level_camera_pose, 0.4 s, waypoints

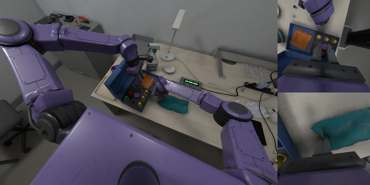R 181 682 302, 18 98 -8, 90 -20 -39, 3. L 13 455 333, 32 94 -13, -36 0 -93, 19. Base. Head 25 62. Camera 697, 0 88 47, 100 0 0
R545670326518598492590480461003 L503614333532594487464500407019 B500500500 E500500

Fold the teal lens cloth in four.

R549662324512599495592487462001
